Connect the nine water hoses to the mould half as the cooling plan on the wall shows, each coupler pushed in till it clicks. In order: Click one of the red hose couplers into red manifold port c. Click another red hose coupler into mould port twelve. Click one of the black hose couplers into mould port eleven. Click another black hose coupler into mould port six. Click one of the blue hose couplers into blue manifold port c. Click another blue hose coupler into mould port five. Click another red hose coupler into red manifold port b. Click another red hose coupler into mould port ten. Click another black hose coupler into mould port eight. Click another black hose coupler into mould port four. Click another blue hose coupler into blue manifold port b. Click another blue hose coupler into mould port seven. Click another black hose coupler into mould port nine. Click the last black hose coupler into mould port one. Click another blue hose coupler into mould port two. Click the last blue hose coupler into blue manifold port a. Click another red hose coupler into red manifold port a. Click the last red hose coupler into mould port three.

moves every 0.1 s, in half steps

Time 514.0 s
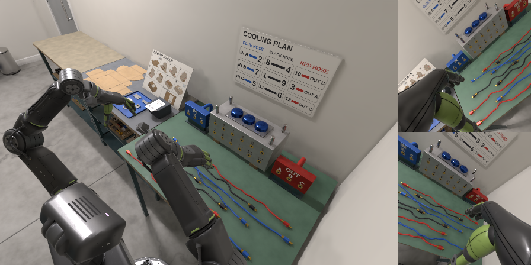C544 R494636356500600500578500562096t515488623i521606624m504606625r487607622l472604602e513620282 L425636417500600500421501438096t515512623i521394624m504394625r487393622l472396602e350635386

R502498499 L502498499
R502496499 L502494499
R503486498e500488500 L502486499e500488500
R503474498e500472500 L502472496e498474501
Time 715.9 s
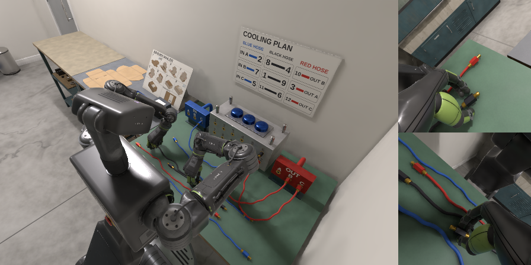C544 R500725404509600500442505418009t515535624i524560625m506559624r490542556l478542551e541642371 L445724463503599510586493550030t515476624i524431626m506431625r490460566l478460559e403640470

L500506497
hold
hold
Lt500496500i500505500m500503501
hold
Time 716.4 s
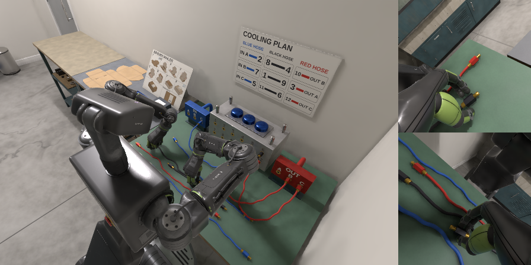C544 R500725404509600500442505418009t515535624i524560625m506559624r490542556l478542551e541642371 L444724463502600510586493550029t515475624i524432626m507432625r490460566l478460559e403640470

L502506499i500506500m500504501
Lt500496500i500507499m500504500
Li500506500m500504501
Lt500497501i500506500m500504501
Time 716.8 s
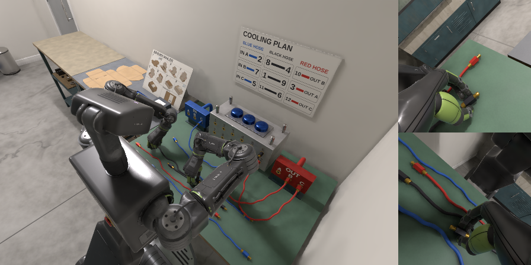C544 R500725404509600500442505418009t515535624i524560625m506559624r490542556l478542551e541642371 L444724463502600509586494550018t515471624i524439625m507436624r490460566l478460559e403640470

Lt500501500i500501500m500503501
Li500500499m500504500
Lm500505500
hold
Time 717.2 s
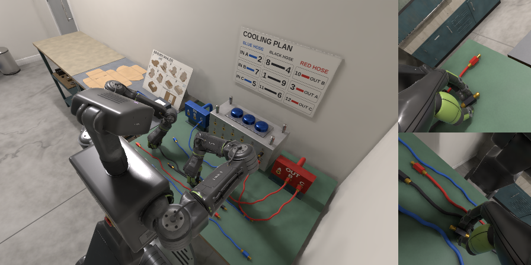C544 R500725404509600500442505418009t515535624i524560625m506559624r490542556l478542551e541642371 L444724463502600509586493550017t515472624i524438625m507441624r490460566l478460559e403640470

Lm500504501
Lt500495499i499501500m499500500
Lt501483496i498507498m499505498r500499498l501500499
Lt503473491i498512496m499509495r500500497l501500497
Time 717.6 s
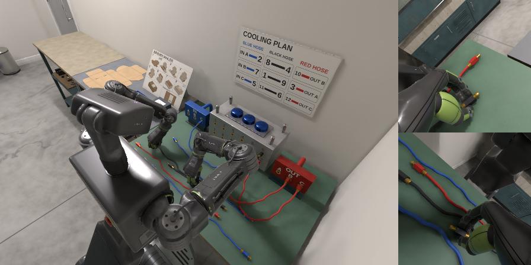C544 R500725404509600500442505418009t515535624i524560625m506559624r490542556l478542551e541642371 L444725463502600510586493550014t515470624i523439625m506443624r490460566l478460559e403640470

Lt503472489i498514495m499512494
Li498514495m499513494r500500497
Lt502474489m500512494r500500497l500500498
Ll500500498
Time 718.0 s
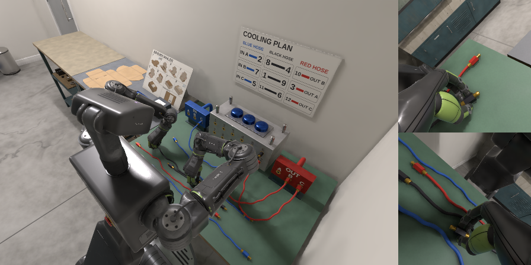C544 R500725404509600500442505418009t515535624i524560625m506559624r490542556l478542551e541642371 L444725463502600510586493550009t516466623i523440625m505444624r490460562l479460556e403640470

Lt503473489m500513494r500500497l500499498
hold
Li498515495r500499497l500499498
hold
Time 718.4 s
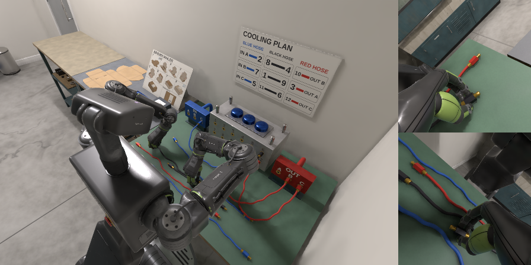C544 R500725404509600500442505418009t515535624i524560625m506559624r490542556l478542551e541642371 L444725463502600510586493550009t516467624i524440625m506444624r490460559l479459554e403640470

hold
Lt502472488m499513494r499499498l500499498
R504504499502500499500
hold
Lr500498499
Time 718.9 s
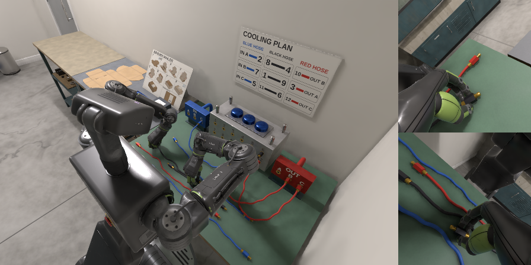C544 R500725404509600500442505418009t515535624i524560625m506559624r490542556l478542551e541642371 L445725463502600510586493550009t516467624i525441625m507444624r490458556l478458551e403640470

R502502499 L500500500
R502488499 L500486500
R502470499502498499500 L500466500502500499500
R502448496502494499500 L500440497502502499500e483470497
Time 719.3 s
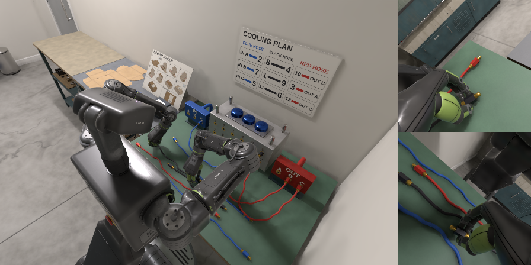C544 R500721405509600500443506418009t515535624i524560625m506559624r490542556l478542551e542640371 L445720464503599510586492550009t516467624i525441625m507444625r490457556l478458551e402639470

R502432496502492499500t503526489i498486495m500490495r500501500 L501424494503502498500e485464496
R502418496500492500500t502521492i498489497m500492497 L505410494502502496500e484462494
R506410498500488500500 L509400496502504496500
R511408502501484502500t502522491i497488496 L515398497502506496500
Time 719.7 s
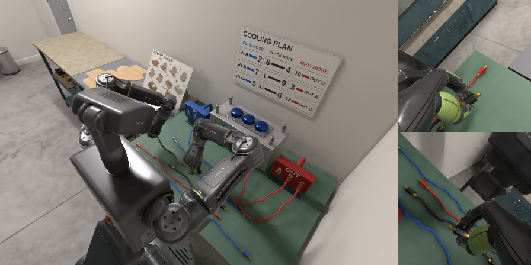C544 R502704405509600502450506414010t515535624i524560626m507559624r490543556l478542551e543630369 L446700463506599512587489548009t516467624i525441625m507444625r490457556l478458551e397631469

R516408506501478502500t502521492i498489496 L524398496504508495500
R522416507500472500500 L533406494504510492500
R527426508502468499500t503524491i498487496m499490496 L540418491503510490500
R530442511502466499500t503526489i497486495m499489495 L546436492505512489500e527460493
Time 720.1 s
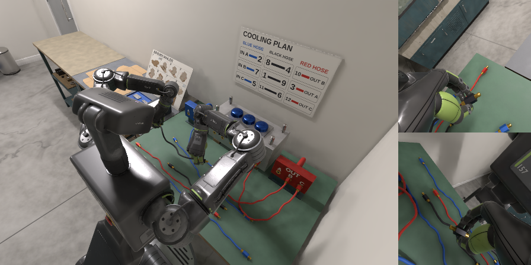C544 R506688407508600505466507406010t515535624i524560626m506559625r490543556l478542551e541620367 L453683462512598513589483542009t516467624i525441625m507444625r490457556l478458551e398623467

R532458511502464499500t502521492i498488496m499491496 L549452493504512488500e529452489
R532470511503462500500t503524490i498487495m499490495 L548466491504512488500e528462490
R532478511503464500500t502522492i498488496m500491496 L548476491504512488500
R534484513502464499500t503523491i498487495m500490496 L549482493505512487500
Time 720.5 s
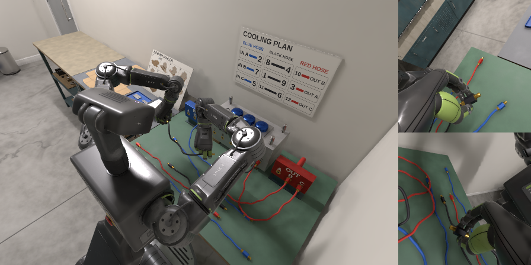C544 R514681411506599509496509400010t515535624i524560626m506559625r490543556l478542551e540617367 L465675461524596515591473532009t515467624i525442625m507444625r490457556l478458551e404615465

R532488514502464499500e490482500 L547488494505512487500t503471488i496514495m498515493
R531492513503464500500t503525490e487474499 L548492491504514488500
R532494511503464500500t503526489i497486495m499489495e493482497 L548494491502514486500
R534496510501462502500 L549496493502512486500
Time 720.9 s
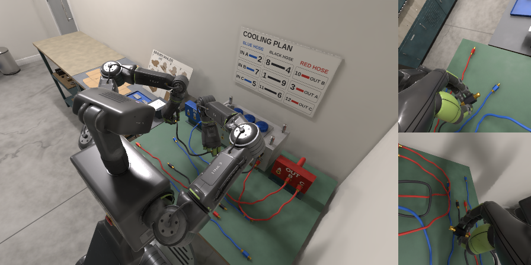C544 R520680414503599511520510403009t515535624i525559625m507559625r490543556l478542551e539613367 L474674460533593514591465523009t515467624i523441625m505444625r490457556l478458551e410614465

R535498512501464502500 L549498493502512486500
R534502513503464500500t504527489m499488495 L550502492502512486500
R534504513503464500500t504529488i496485494m499487494 L550504492501512487500
R535508512501464502500t504530487i496484494 L551506493501512487500
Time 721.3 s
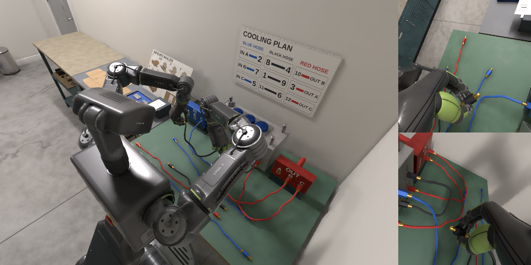C544 R528681418497599512548512413009t515535624i524560626m506559625r490543556l478542551e540614365 L487675459544589511588455514009t515467624i523441625m505444625r490457556l478458551e416615465

R536514514501464502500 L551508493502512486500
R534520513503466500500 L549514493502512489500
R532524511503470500500 L547520494502510489500
R526522509500476500500 L538518495500508490500
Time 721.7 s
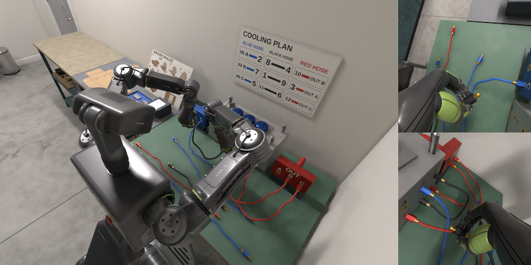C544 R536685421493599512567513427009t515535624i524560626m506559625r490543556l478542551e543616364 L498678458552585508585448506009t515467624i523441625m505444625r490457556l478458551e422617465

R516518506500484500500 L525514494500506493500
R506510501 L511506495
R500502497
hold
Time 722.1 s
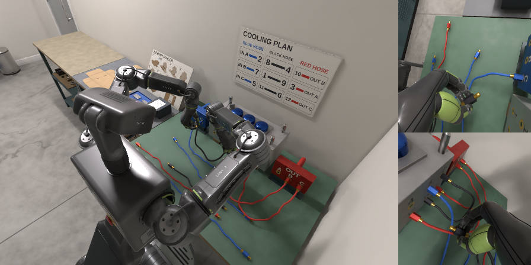C544 R537688422492599511571513431009t515535624i524560626m506559625r490543556l478542551e543618364 L500680458554584507584446504009t515467624i523441625m505444625r490457556l478458551e424618465

hold
hold
hold
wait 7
R502498499
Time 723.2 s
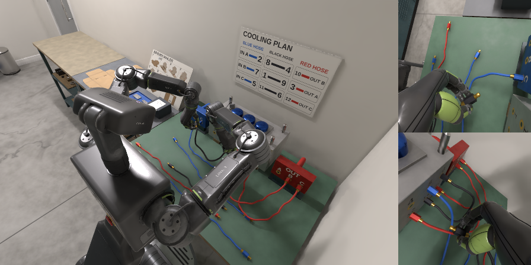C544 R537688422493599512571513431009t515535624i524560626m506559625r490543556l478542551e543618364 L500680458554584507584446504009t515467624i523441625m505444625r490457556l478458551e424618465

R510502508500502500500
R520508518500504503500
R527512525498506504500
R531514530497506502500
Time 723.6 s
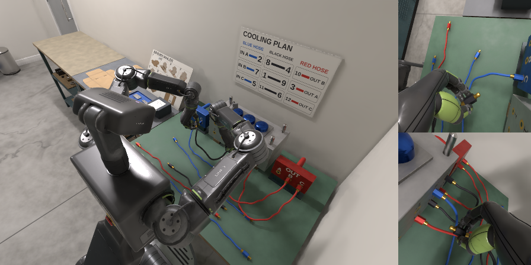C544 R541689426491599511569514429009t515535624i524560626m506559625r490543556l478542551e542621366 L500680458554584507584446504009t515467624i523441625m505444625r490457556l478458551e424618465

R534512535498506501500
R536512534500506503500
R533508530
R528504527
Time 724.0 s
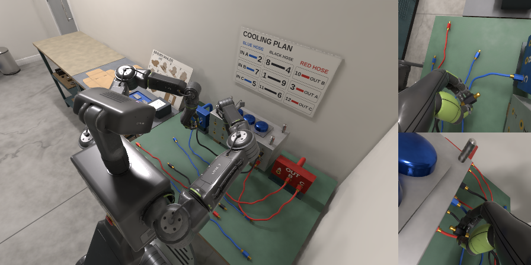C544 R548692434489599510565514426009t515535624i524560626m506559625r490543556l478542551e538627373 L500680458554584507584446504009t515467624i523441625m505445625r490457556l478458551e424618465

R525500522e480530527
R520498518e484534519
R516500513e484528519 L500498497
R510498508e486520515
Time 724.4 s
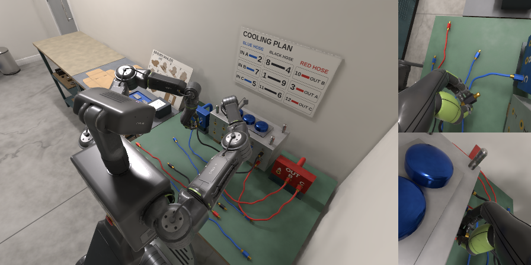C544 R553693439490599510566514426009t515535624i524560626m506559625r490543556l478542551e534632377 L500680458554584507584446504009t515467624i523441625m505445625r490457556l478458551e424618465

R504498502
hold
hold
hold
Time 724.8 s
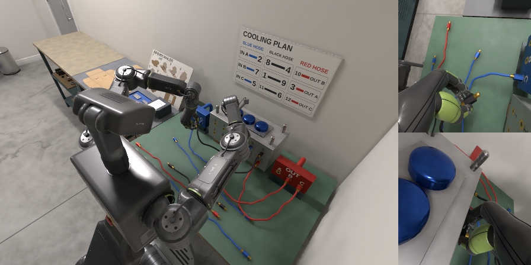C544 R553693439490599510566514426009t514535624i524560626m506559625r490543556l478542551e533633377 L500680458554584507584446504009t515467624i523441625m505445625r490457556l478458551e424618465

R505498504500502500500
R507498507500506500500
R509498509500506500500
R509498509500506500500
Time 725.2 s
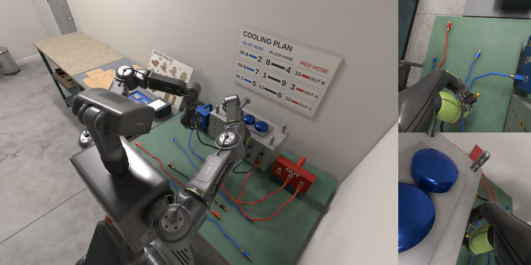C544 R554693440489599509563514424009t514535624i524560626m506559625r490543556l478542551e530635380 L500680457554584507584446504009t515467624i523441625m505445625r490457556l478458551e424618465

R509496509502506499500
R510498510
R511498509
R510496508
